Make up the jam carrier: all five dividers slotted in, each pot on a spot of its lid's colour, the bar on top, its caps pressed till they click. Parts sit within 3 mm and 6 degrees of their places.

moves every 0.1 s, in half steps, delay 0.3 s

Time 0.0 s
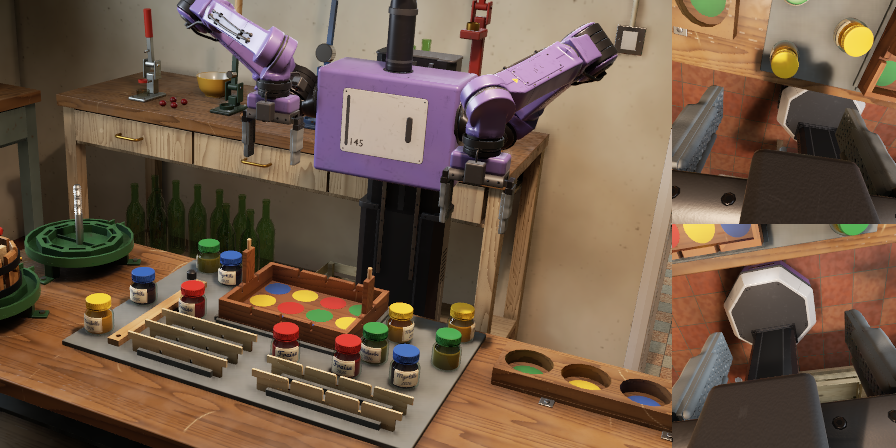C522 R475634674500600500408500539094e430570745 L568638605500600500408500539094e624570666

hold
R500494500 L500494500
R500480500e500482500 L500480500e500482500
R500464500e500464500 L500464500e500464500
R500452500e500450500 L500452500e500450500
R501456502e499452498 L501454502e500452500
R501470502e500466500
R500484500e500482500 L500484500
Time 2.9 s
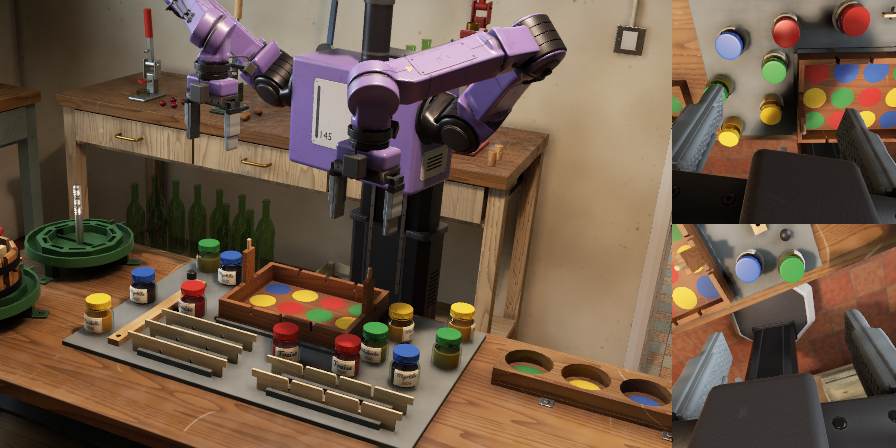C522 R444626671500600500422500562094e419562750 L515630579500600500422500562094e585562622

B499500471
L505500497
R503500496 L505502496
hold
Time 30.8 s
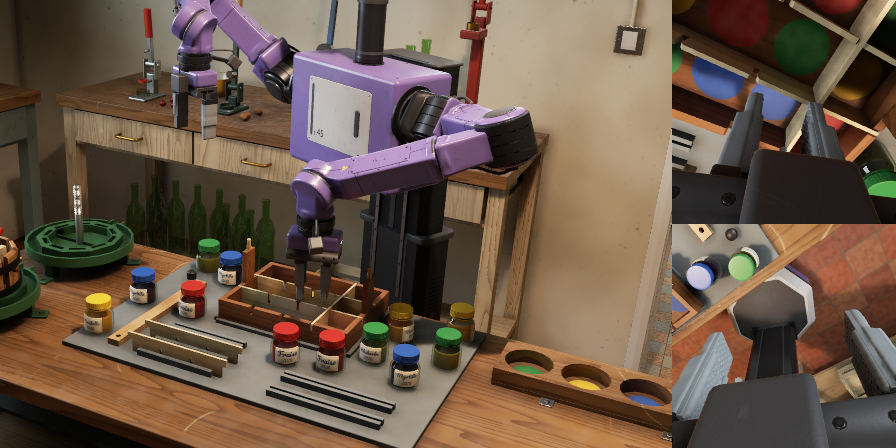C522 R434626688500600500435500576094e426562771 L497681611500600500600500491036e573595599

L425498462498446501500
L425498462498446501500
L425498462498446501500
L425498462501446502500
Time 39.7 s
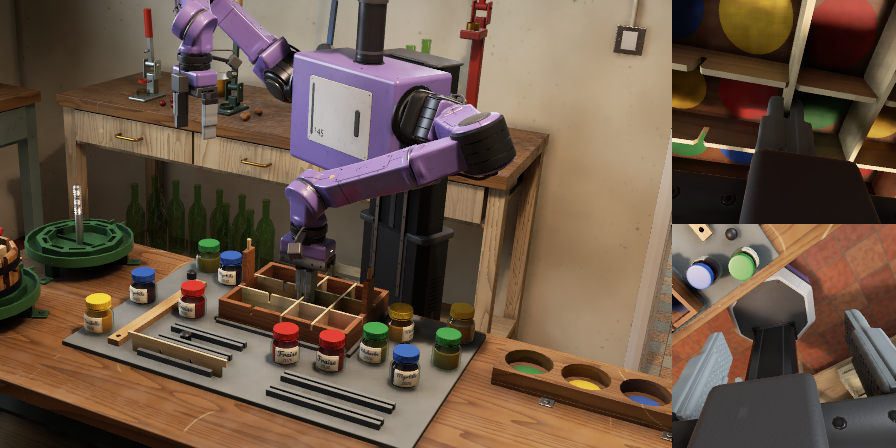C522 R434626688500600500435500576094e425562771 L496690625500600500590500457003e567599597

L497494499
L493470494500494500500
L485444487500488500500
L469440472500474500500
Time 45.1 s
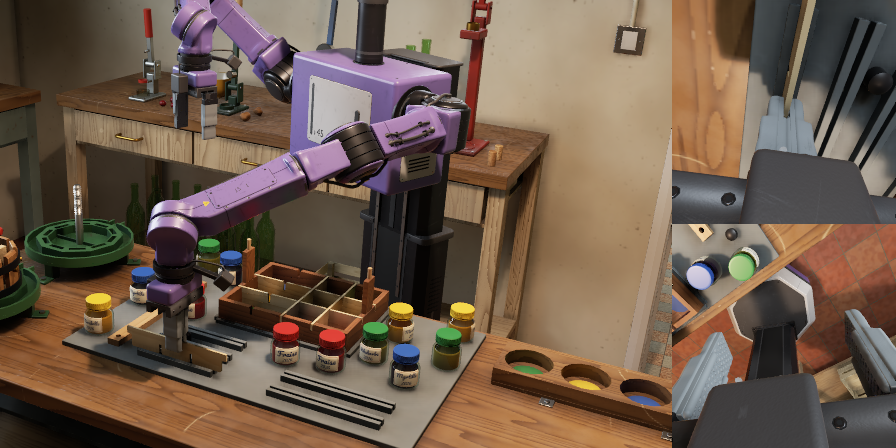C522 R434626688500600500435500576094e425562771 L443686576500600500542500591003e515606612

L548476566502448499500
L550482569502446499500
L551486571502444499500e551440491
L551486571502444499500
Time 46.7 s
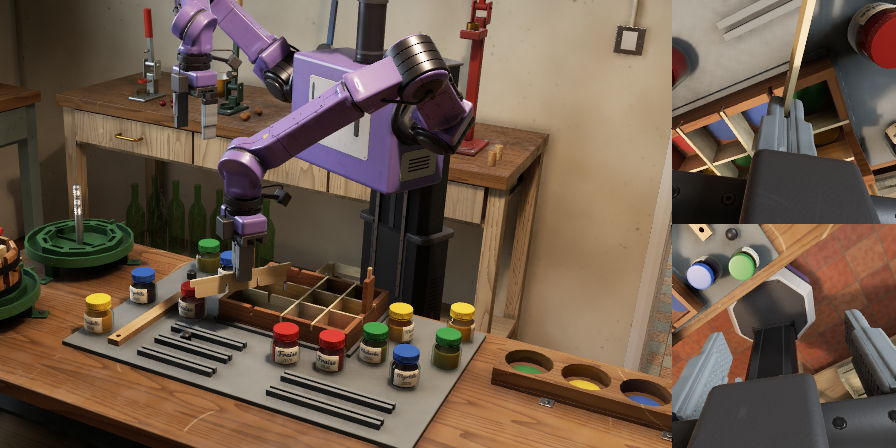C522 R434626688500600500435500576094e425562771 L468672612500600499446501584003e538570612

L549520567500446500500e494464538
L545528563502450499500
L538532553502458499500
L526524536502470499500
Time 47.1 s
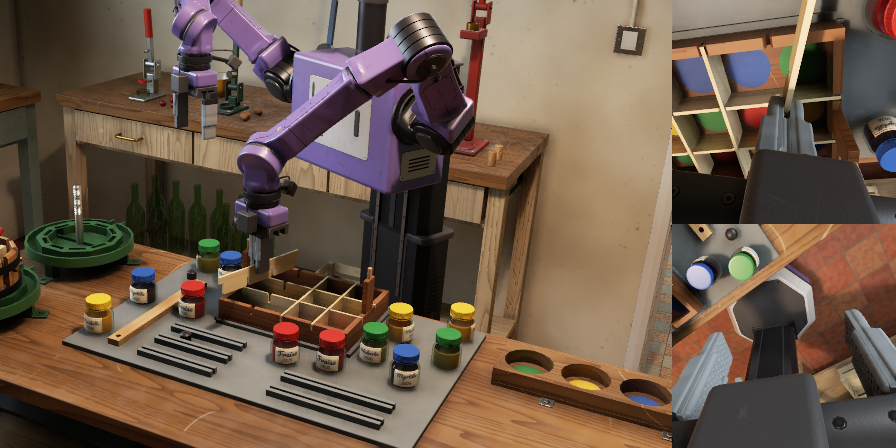C522 R434626688500600500435500576094e425562771 L475672622500600500424500565003e539563617

hold
L506506508
hold
hold
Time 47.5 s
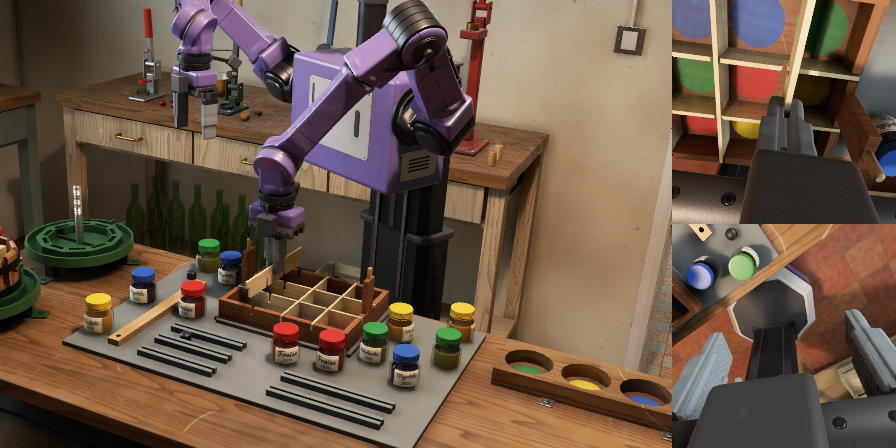C522 R434626688500600500435500576094e425562771 L482677631500600500410500544003e536559623

hold
L501516502505500497500
L501532502509500496500
L503540501509500496500
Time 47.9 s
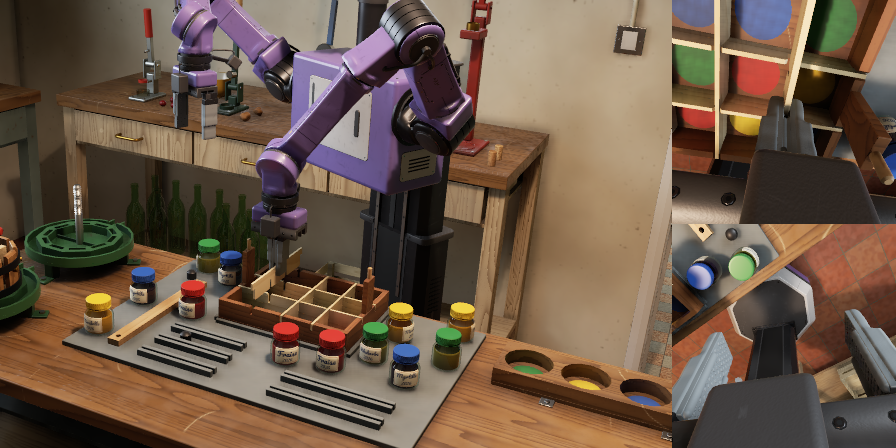C522 R434626688500600500435500576094e425562771 L482678632500600500409500543003e536558623

L502538499
L499526498
L498516496
L499510498496500502500
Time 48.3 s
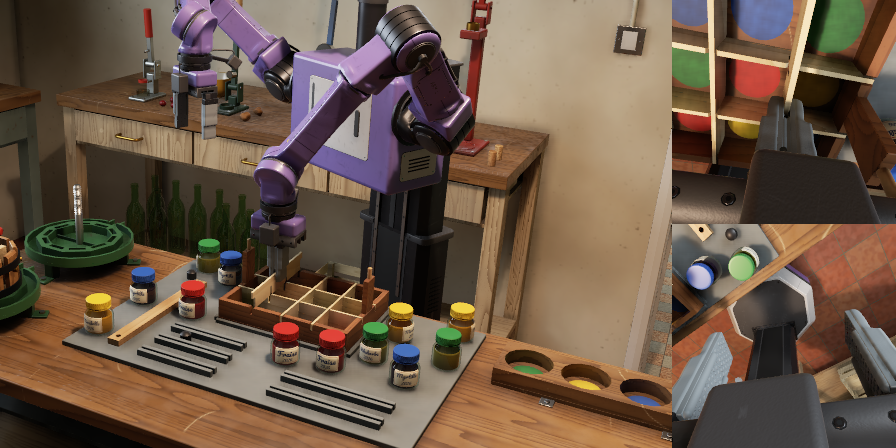C522 R434626688500600500435500576094e425562771 L483682632502600504409500543003e533562621

L499510498493500503500
L500518500493500503500
L501524502493500503500e475502514
L501530502
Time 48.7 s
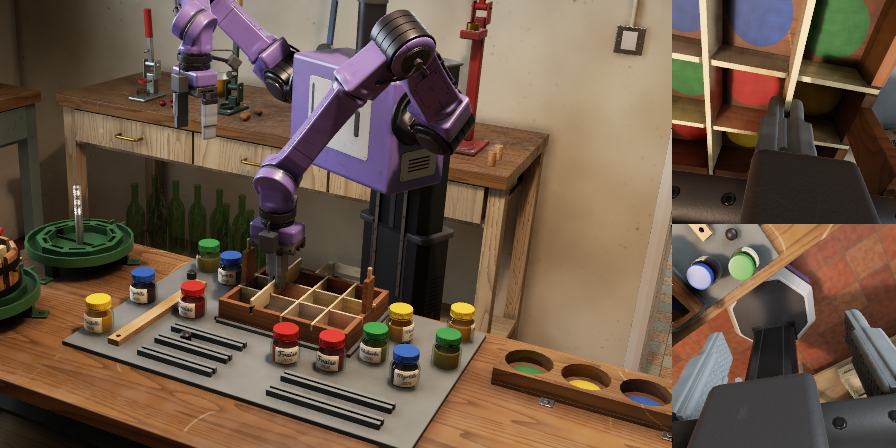C522 R434626688500600500435500576094e425562771 L482685631502600504409500543003e531563621

L501528502
L500520500
hold
hold
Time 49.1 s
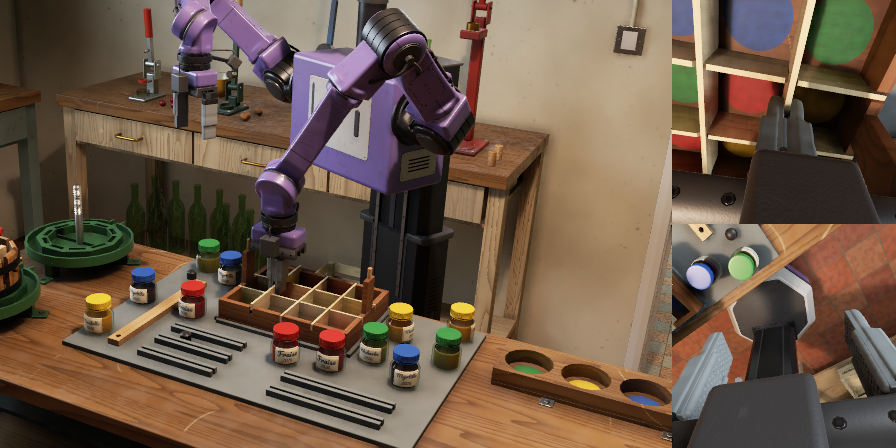C522 R434626688500600500435500576094e425562771 L482689632501600501409500543003e528564623

hold
hold
L500502500500500500517
hold
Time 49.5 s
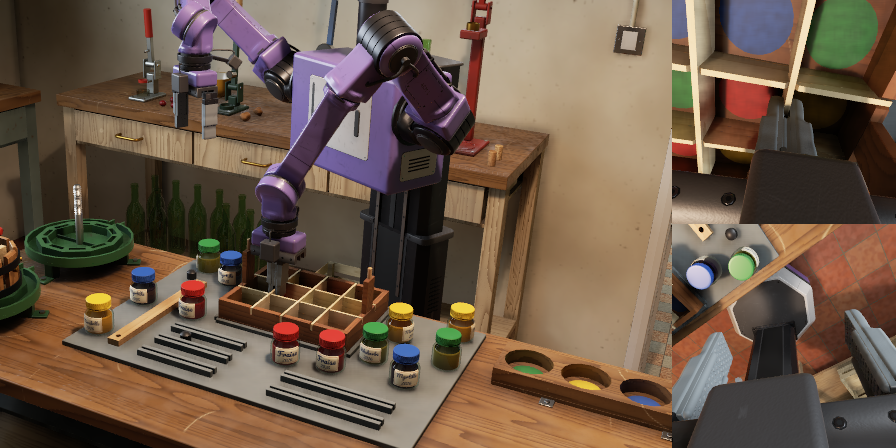C522 R434626688500600500435500576094e425562771 L482690632500600500409500542003e527564623

hold
hold
L500496500
L501474502
L500446500
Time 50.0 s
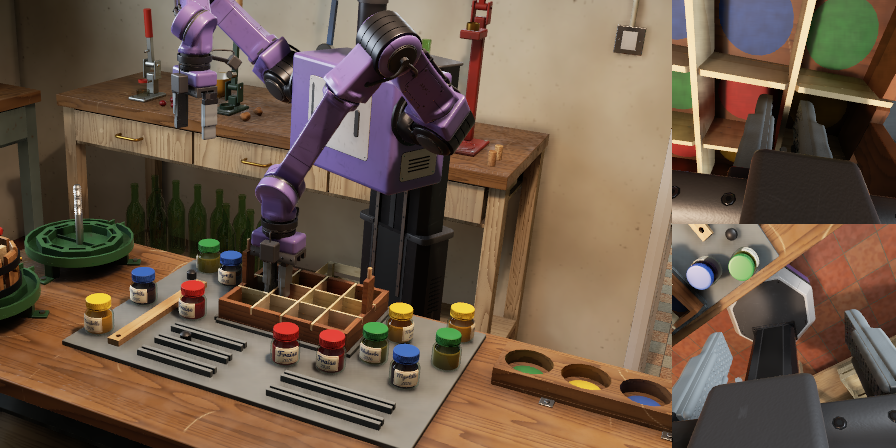C522 R434626688500600500435500576094e425562771 L482690632500600500409500542020e527564623

L500412500
L500388500e582452506
L501376502e592452508
L501372502e591458510
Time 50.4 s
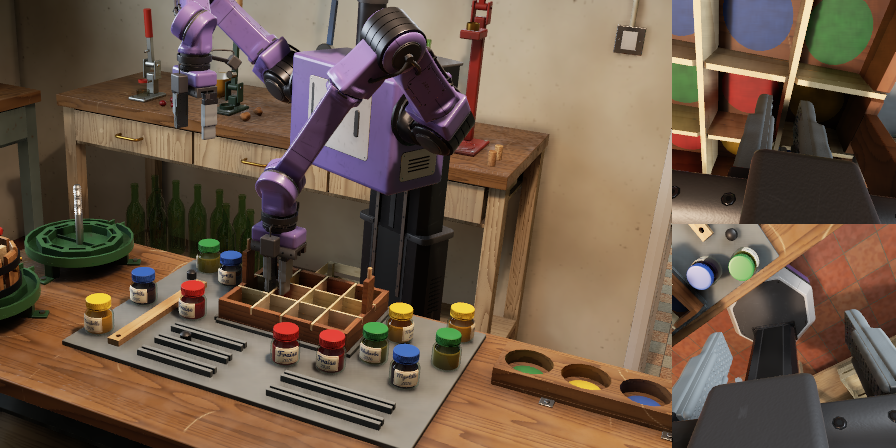C522 R434626688500600500435500576094e425562771 L482686632500600500409500542020e528563623

L501382502e580466511
L501400502
L501434502
L500464500
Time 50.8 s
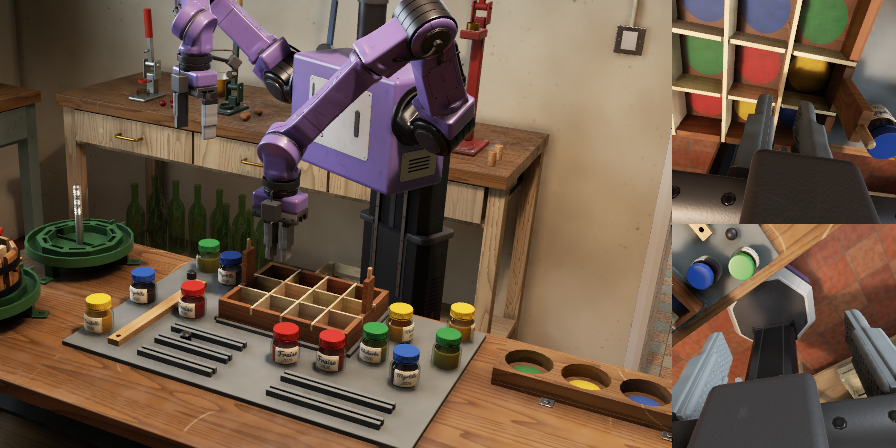C522 R434626688500600500435500576094e425562771 L482668632500600500409500542020e541555624

hold
hold
hold
hold
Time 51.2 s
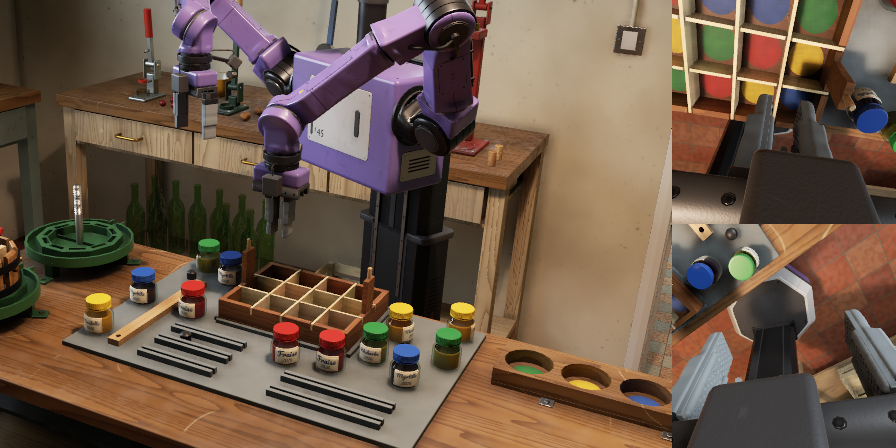C522 R434626688500600500435500576094e425562771 L482657632500600500409500542020e549552626

B500500501
B500500508
B500500522
L502500499 B500500539
R503500496 B500500554
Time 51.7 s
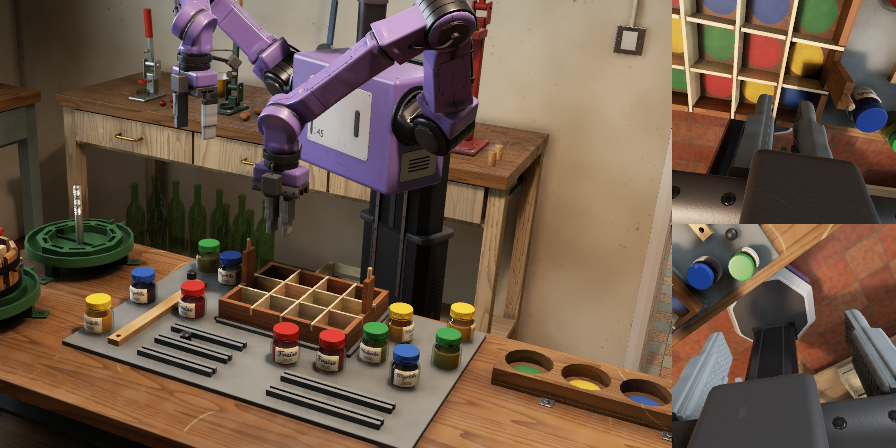C522 R434626688500600500435500576094e425562771 L482657632500600500409500542020e549552626

L505500497 B500500565
B500500572
B500500575
R502500499 B500500574
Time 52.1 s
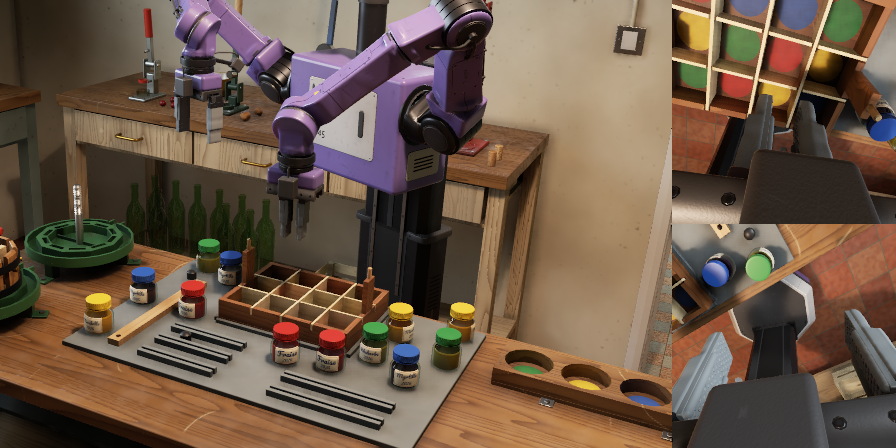C522 R439626677500600500426500567094e420562755 L494657626500600500405500531020e564552629

B500500570
B500500561
B500500549
R498498501 B500500535
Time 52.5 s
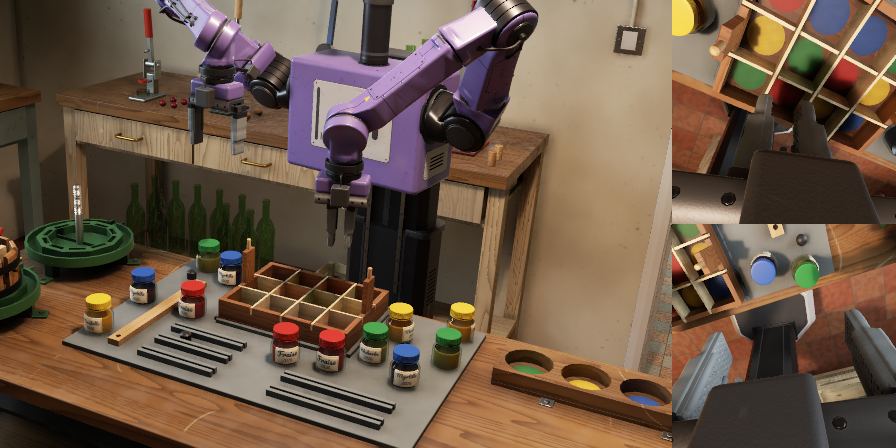C522 R451626660500600500415500553094e417562737 L514657621500600500401500513020e579552636

B500500519
R495500504
L496498500
hold
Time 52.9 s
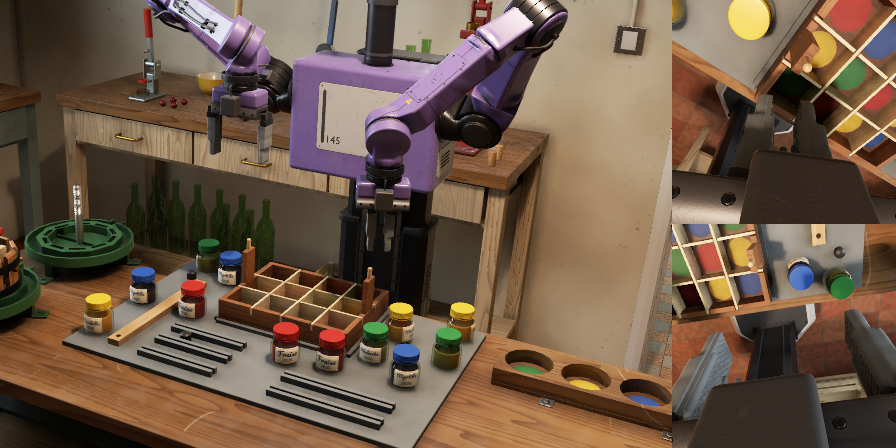C522 R462626648500600500408500539094e417562718 L531657619500600500400500498020e593552644

hold
hold
R497504499500500500466 L503502496500498500500
R481520493500504500500 L515518484500488500500
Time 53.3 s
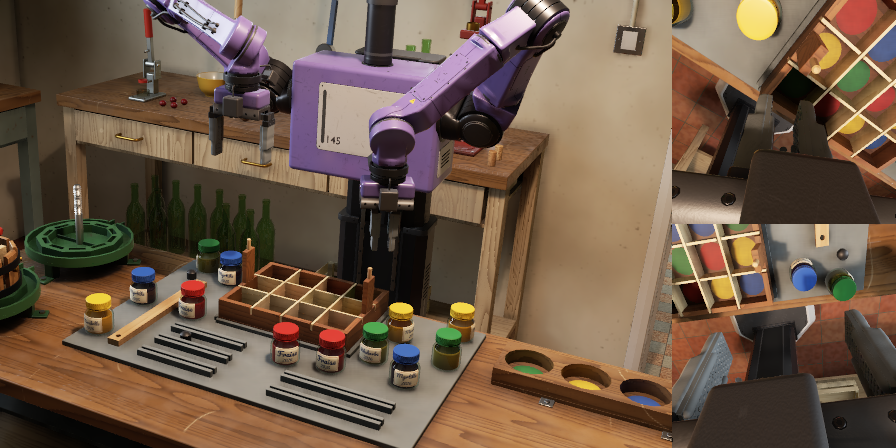C522 R462626648500600500408500538094e417562718 L530657619500600500400500497020e593552644

R461542487500508500500 L528536469500476500500
R437568479500512500500 L541564452500464500500
R421586473500516500500 L549582444500456500540
R412596468500516500500 L549588444500458500500e480530463
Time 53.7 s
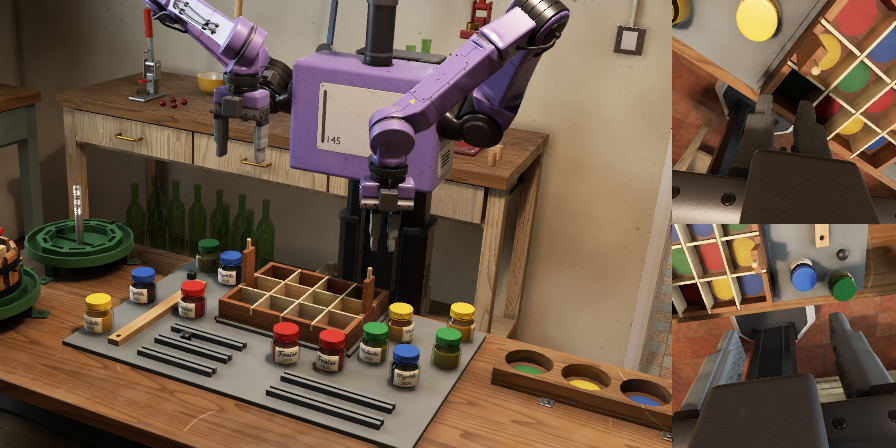C522 R462627648500600500408500539060e417562718 L531657619500600500400500496020e593552644

R409600470500518500500 L542582454500464500500e482530462
R407602471500518500500 L529558469497476499500e487524473
R407602471500518500500 Le491512485
R405602472498518501500
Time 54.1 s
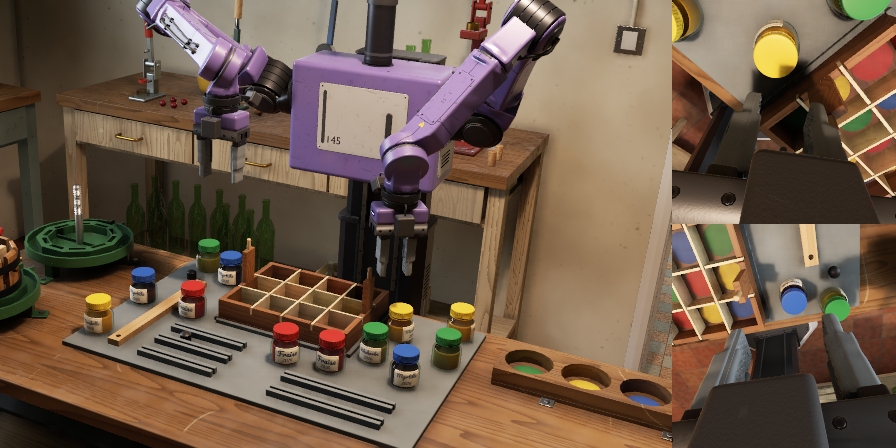C522 R451638644500600500411500545060e413567718 L537668611500600501403500477053e591555640

R405602472498518501500
R404604470499520503500
R409602470499518503500
R417592473501516502500
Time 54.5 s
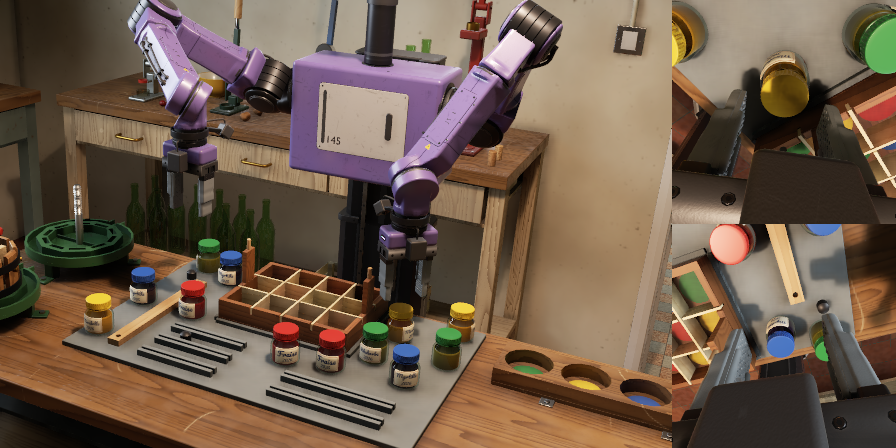C522 R436655639501600500416500554060e408576714 L541675607500600500406500466060e589558636

R429576476498514501500
R450552484
R473528490498506501500
R489512496
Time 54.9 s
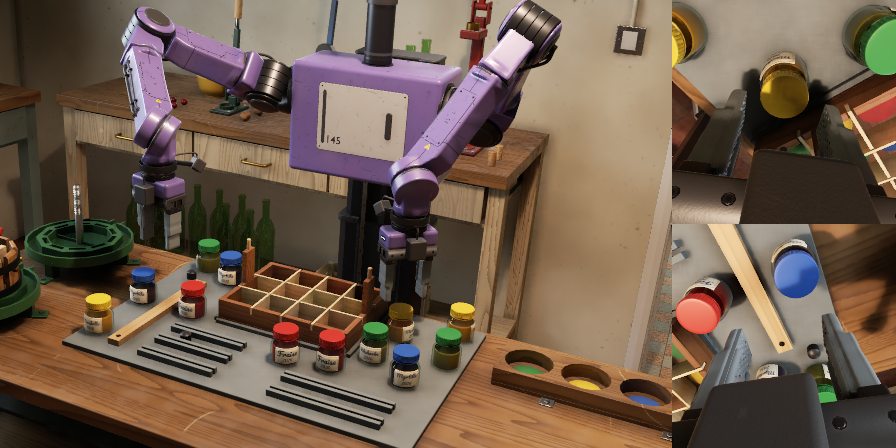C522 R422670635500600501421500562060e406583710 L541675607500600500406500466060e589558636

R497502499
hold
hold
L500526500501498502500
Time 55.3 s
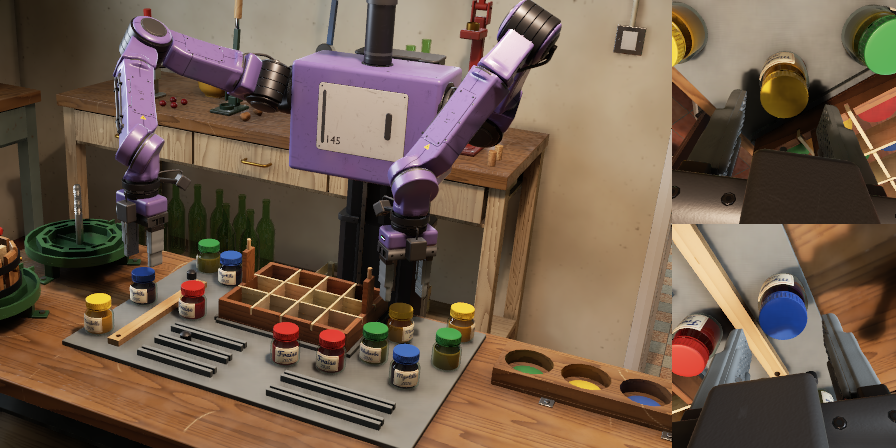C522 R417675633500600500424500564060e406585709 L541675607501600500406500466060e589558636

L498552501
L501560502
L500550500
L501530502500500500500
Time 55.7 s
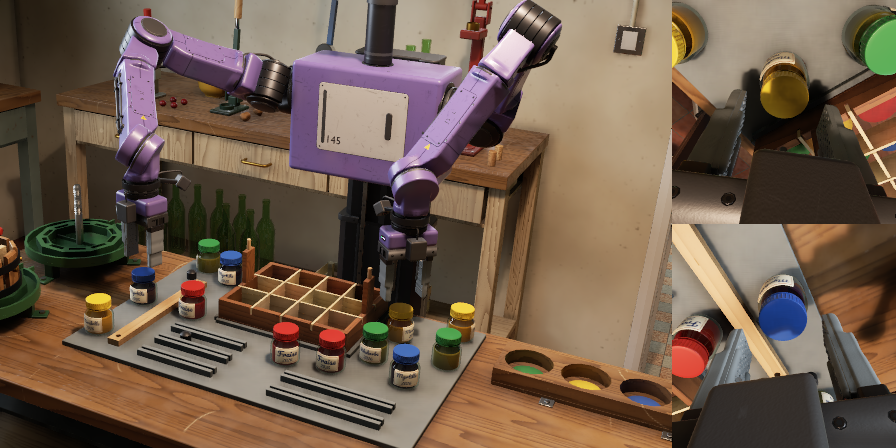C522 R417675633500600500424500565060e406585709 L541676607500600500406500466060e589558636

L501514502
hold
L500500500500500500460
L500500500500500500460
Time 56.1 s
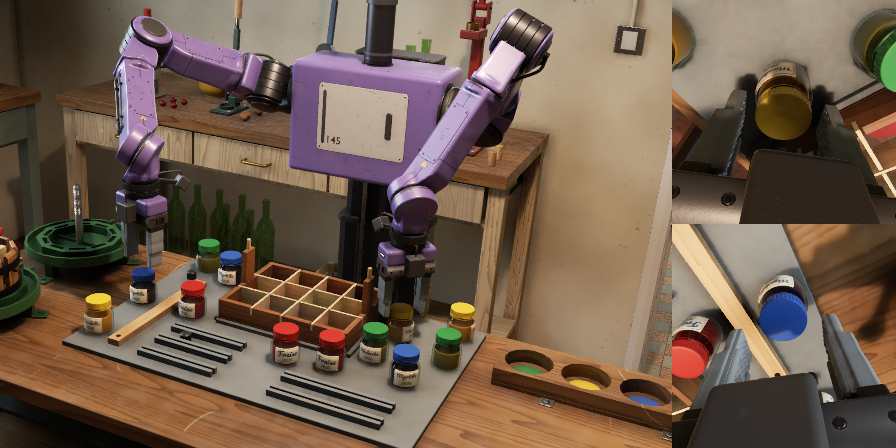C522 R417675633500600500424500565060e406585709 L541684608500600500406500466060e584562633

L500500500500500500460
L500500500500500500490
L499496503500500500490
L497468512500504500490
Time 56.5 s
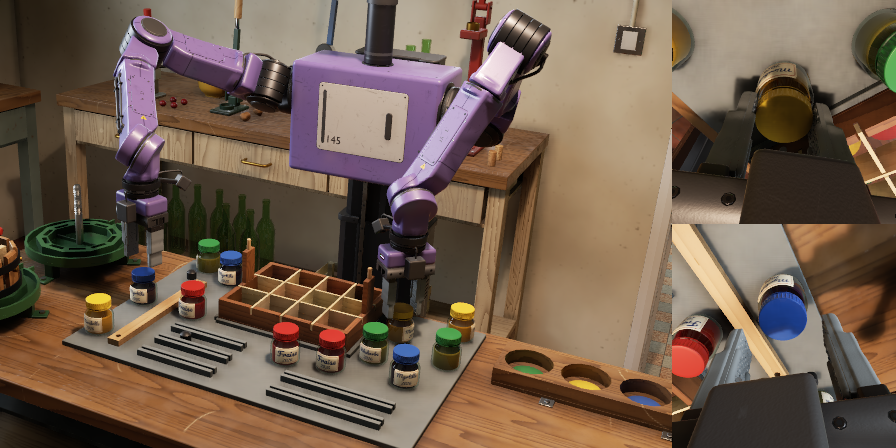C522 R417675633500600500424500565060e406585709 L541684608500600500406500466043e584562633

L496438529500508500500e532466536
L488408554500518500500e543450555
L478398581500526500500e544446566
L463416606500538500500e524452560
L448444619500546500500e495462546
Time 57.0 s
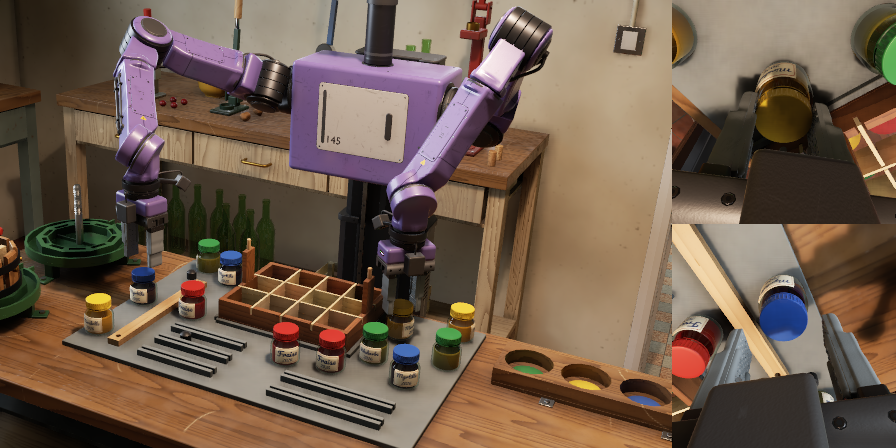C522 R417675633500600500424500565060e406585709 L540679609500600500405500468043e587558636

L430474619502552499500e465478525
L415492611502554499500e440490508
L398502594502554499500e420504495
L384506578501556502500e407516486
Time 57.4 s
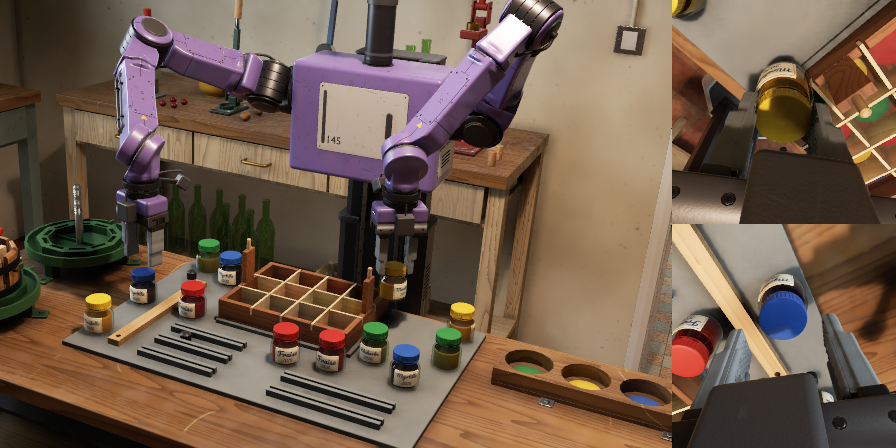C522 R418675633500600500424500565060e406585709 L536668622500600500402500483043e590552643

L369508559501556502500e399530477
L357510543501554502500e394540472
L360510526501548502500e401548473
L376508514501540502500
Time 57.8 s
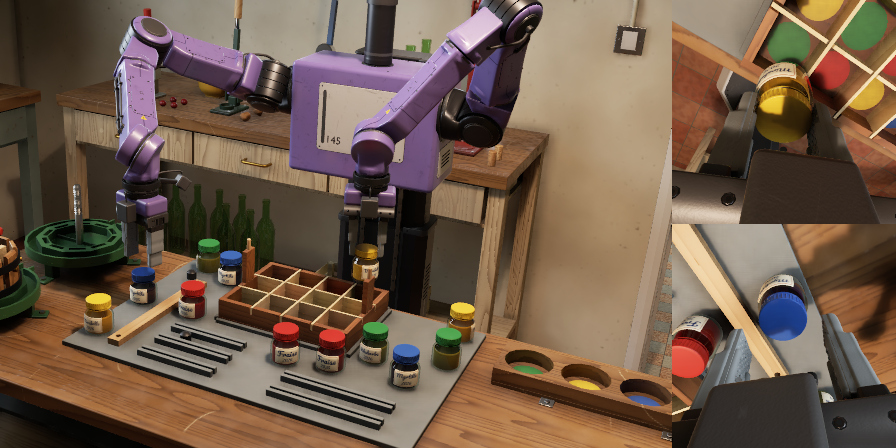C522 R417675633500600500424500565060e406585709 L522667637501600500401501511043e579551644

L413504508501528502500
L449502504
hold
hold
